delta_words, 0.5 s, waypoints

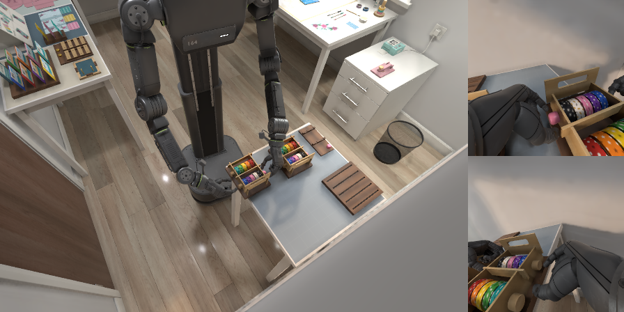R 3 945 461, 74 50 45, 52 0 -86, 21, tips 12 16 104, 13 63 105, 6 36 62, -8 34 56, -18 33 50. L 147 943 523, -49 82 -30, -52 0 85, 21, tips 13 -16 104, 13 -62 106, 5 -37 62, -8 -34 55, -18 -33 50. Base. Camera 986, 1 84 54, 100 -1 0

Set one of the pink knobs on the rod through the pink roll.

R right 0 close 1t500500500i500500500m500500499r500500500l500501500 L left 4 down 1 near 2 close 7t499494500i500507500m500500500r500500499l500500500 B500500500
